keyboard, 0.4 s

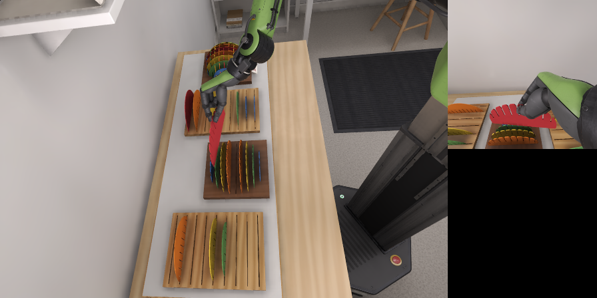R -118 591 478, -16 82 -55, -94 4 34, 0, tips 15 41 124, 16 53 125, 6 44 67, -10 42 59. Base. Camera 843, -13 84 53, 99 15 0

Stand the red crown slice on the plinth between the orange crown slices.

> d32 r11 s34 q7
